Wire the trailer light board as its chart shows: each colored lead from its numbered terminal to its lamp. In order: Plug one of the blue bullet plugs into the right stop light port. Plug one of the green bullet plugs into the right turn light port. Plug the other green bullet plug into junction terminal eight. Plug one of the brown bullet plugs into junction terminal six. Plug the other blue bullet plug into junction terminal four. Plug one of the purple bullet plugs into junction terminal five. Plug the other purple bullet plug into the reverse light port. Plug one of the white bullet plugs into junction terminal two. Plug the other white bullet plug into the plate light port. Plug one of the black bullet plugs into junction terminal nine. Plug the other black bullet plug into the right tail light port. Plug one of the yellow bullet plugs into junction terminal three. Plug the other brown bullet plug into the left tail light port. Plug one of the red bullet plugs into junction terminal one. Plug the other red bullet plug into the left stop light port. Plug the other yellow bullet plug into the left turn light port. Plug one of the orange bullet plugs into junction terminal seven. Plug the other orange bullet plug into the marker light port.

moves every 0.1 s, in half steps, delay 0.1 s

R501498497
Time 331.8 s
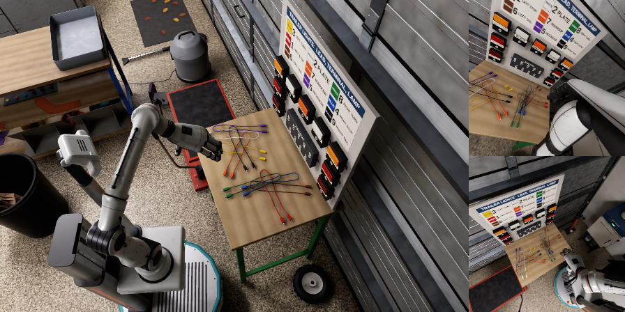C558 R446781439500600500600500505136t521485675i530648677m506649678r482650673l460647646e380760344

R501496497
R501486497e500486500
R499472498e499472498
R498460496e500460500
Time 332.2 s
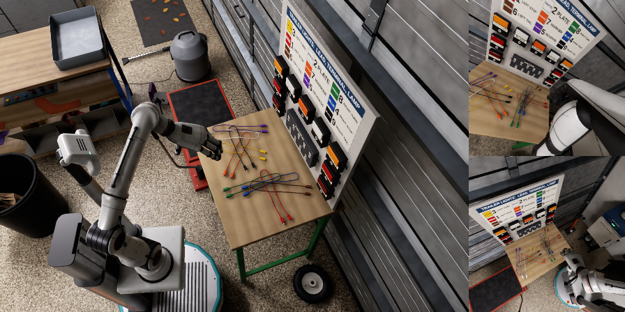C558 R446779439500600500600500505136t521485675i530648677m506649678r482650673l460647646e380759344

R500450496e501458502
R501448497e502458504
R501454497e501458502
R499456498e501458502
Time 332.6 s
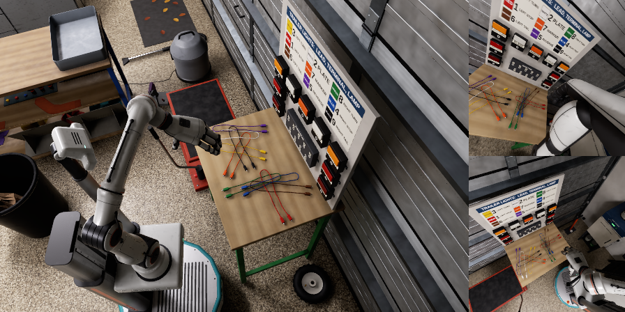C558 R446768439500600500600500505136t521485675i530648677m506649678r482650673l460647646e380750344

R501456497e500458500
R501458497e500458500
R501458497e499458498
R499458498e500458500
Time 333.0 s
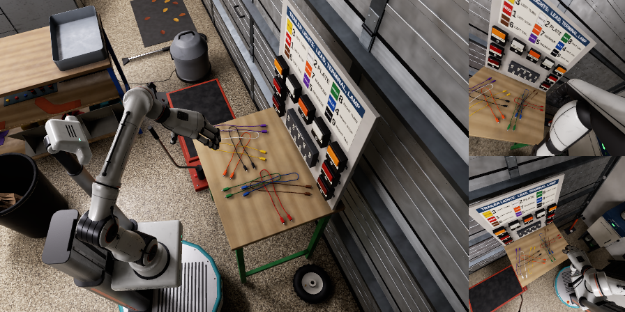C558 R446759439499600500600501505136t521485675i530648677m506649678r482650673l460647646e381741344

R499456498e500458500
R501458497e500458500
R500458496e499458498
R500462496e498458496
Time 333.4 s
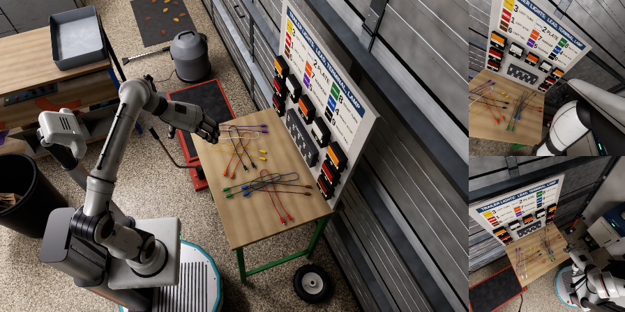C558 R446750439500600500600500505136t521485675i530648677m506649678r482650673l460647646e381732344

R501472497e497460495
R501484497e498476496
hold
hold
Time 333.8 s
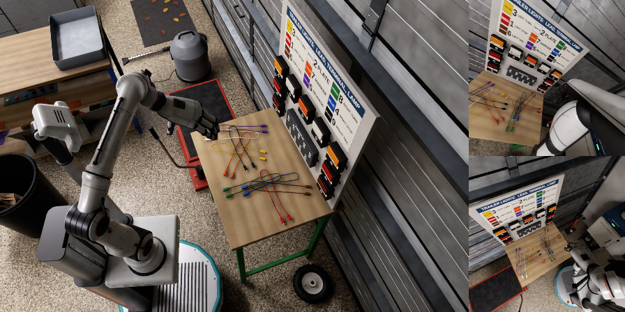C558 R446745439499600500600501505136t521485675i530648677m506649678r482650673l460647646e380724344

hold
hold
hold
B499503500
B497512500
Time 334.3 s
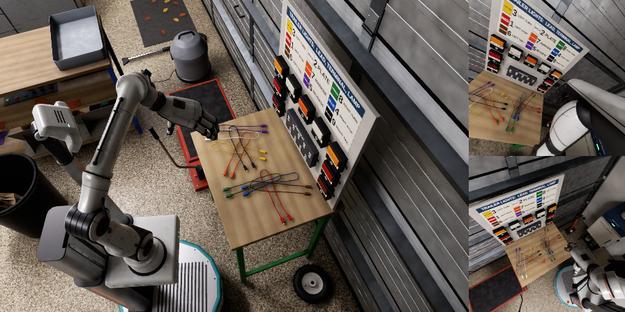C558 R446745439500600500600500505136t521485675i530648677m506649678r482650673l460647646e380724344

B495524500
B492536500
B490545500
B488553499
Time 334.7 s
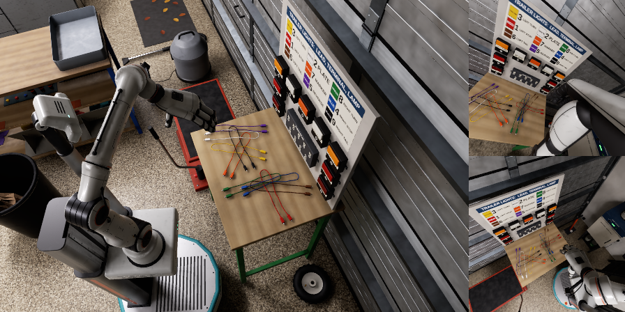C558 R443745450499600501600501505136t521485675i530648677m506649678r482650673l460647646e378724353

B487558499
B486561500
B485562500
B486561500
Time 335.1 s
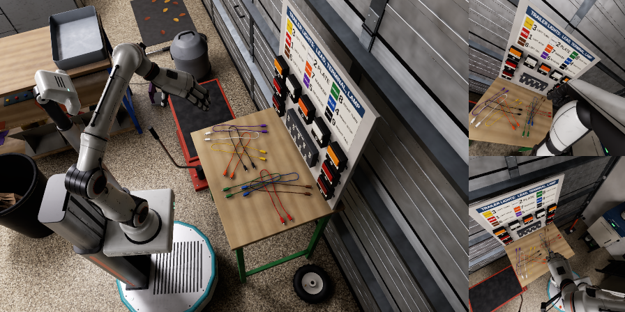C558 R435745476499600500600501505136t521485675i530648677m506649678r482650673l460647646e371724377

B487558500
B489551500
B490543499
B492533499
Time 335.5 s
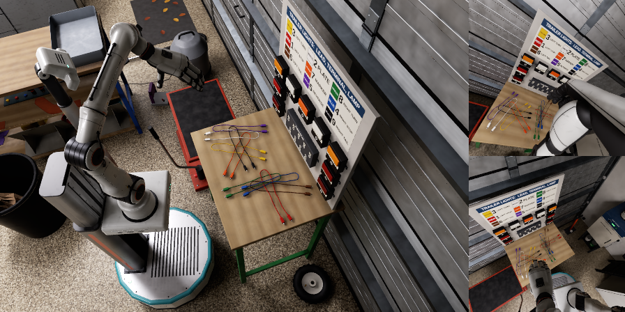C558 R429745500500600500600500505136t521484675i530648677m506649678r482650673l460647646e364724402

B495522500
B498510501
hold
hold
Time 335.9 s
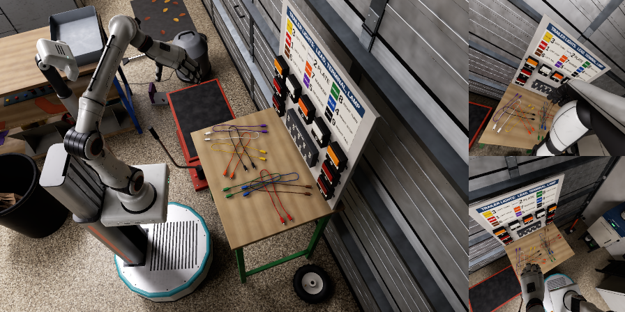C558 R427745508500600500600500505136t521484675i530648677m506649678r482650673l460647646e361724412

R500500500
hold
hold
hold
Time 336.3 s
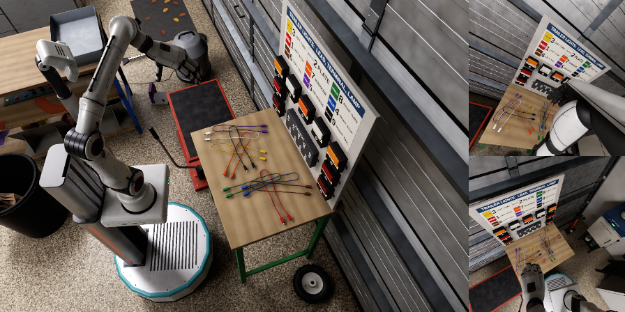C558 R427745508500600500600500505136t521484675i530648677m506649678r482650673l460647646e361724412

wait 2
Ri498500500m500482499r500493501l500499500
Ri495500500m500444486r500461498l502479508
Ri493500499m502420452r502416467l507436502
Ri494500499m503436432r503418431l510412468
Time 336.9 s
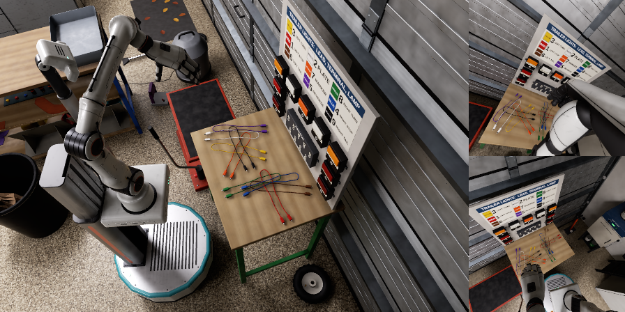C558 R427745507500600500600500505131t521485675i528648677m505626676r482637674l461642648e361724412

Rm503470445r503452426l507433435
Rr502489459l503474440
Rm500499493l500500468
Rr500500497l501501495
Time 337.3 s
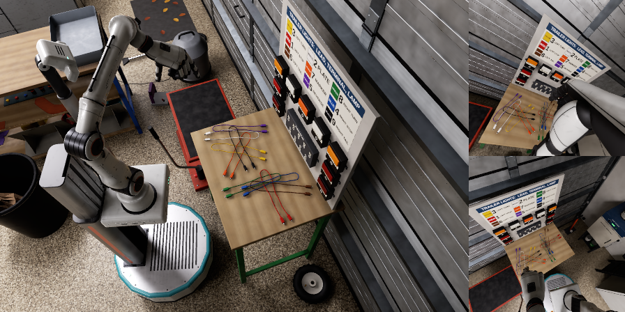C558 R427745507500600500600500504100t521484675i522648676m509562608r486556598l469553594e361724412

Rr500501495l501500497
Rr500500497
Rr500501498
hold
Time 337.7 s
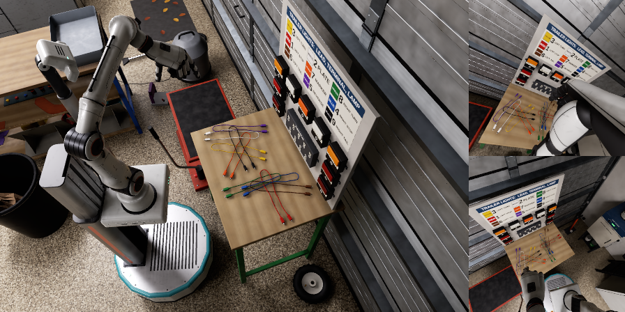C558 R427745507500600500600500505100t521484675i522648676m508562606r486557595l470555586e361724412

hold
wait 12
R509514491t500502501i499491502
R517528485498502501500t500507501i500485502
R524538480496504502500t500512502i500482502
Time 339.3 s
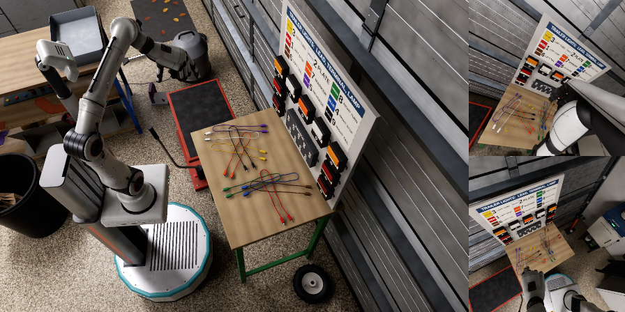C558 R428747507499600500600501504096t521485675i521643677m508562606r486557594l470555585e361724412

R528544475496506502500t500514501i500487500
R532554474493508503500i500488500
R537558471489510505500i500488500
R539564470486514507500t500503498i500487500
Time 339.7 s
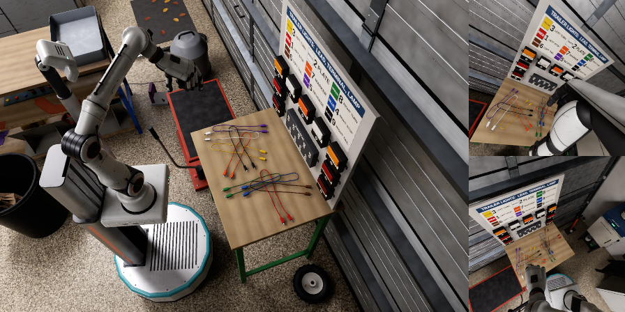C558 R434758501496600495600504499071t522501678i522624678m508562606r486557594l470555585e359725411

R542566468484518508500t500508499i500488500
R542566468482520509500t500511500i500488500
R542568468480520510500t500512500i500488500
R542568471480520510500t500513500i500488500
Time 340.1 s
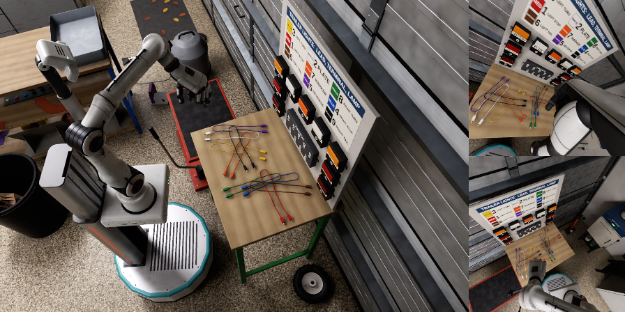C558 R443772494488598485598510485055t522509677i522609678m508562606r486557594l470555585e361724417

R543570470480520510500t500511500i500488500
R544568468482520509500t500511500i500488500
R542566467482518509500t500511500i500488500
R542568468480518510500t500511500i500494500
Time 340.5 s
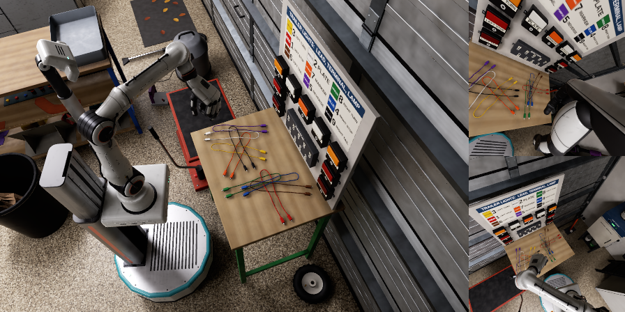C558 R452788488476594474594515469033t522523677i522594678m508562606r486557594l470555585e368723427

R542570468480520510500t500511500i500496500
R542568468479520508500t500511500
R542568467479518508500t500511500
R542568467482518509500t500502500i500496499r500500499
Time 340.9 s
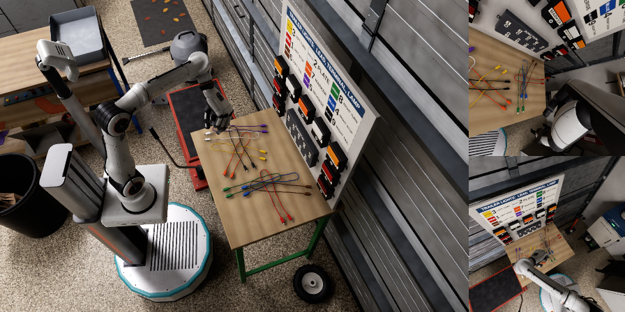C558 R461803480464587465587516453017t522537677i522589678m508562606r486557594l470555585e379725439

R543570466482520509500t501511497i502486496m500500497r500500497l500501497
R543570466482520509500t499503500i499500500m501500500r500500499l500500499
R542568468482518509500t500507499i500497499m500500499
R542568467482518509500t500513497i501491497m500500497r500501497l501500498
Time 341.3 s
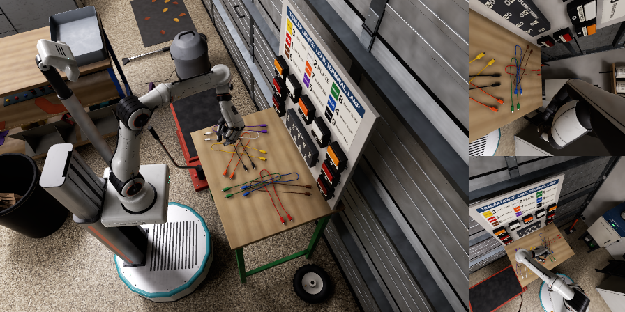C558 R470818473452578460577515438006t522545676i523582677m509562605r486557592l470556583e394732449

R542570467480518510500t500500501i499504501m500500501r500500501l500500501
R542570467481518511500
R542570467483518510500m500500503
R541570465482518509500
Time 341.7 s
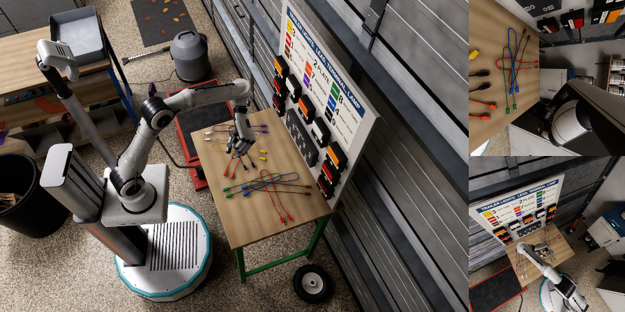C558 R479833466440568457566512425006t522547676i522585678m509562606r486557593l469555584e411744458

R541568465482518509500i500502500
R539568466482518509500
R537566467484518508500
R534562468487514506500
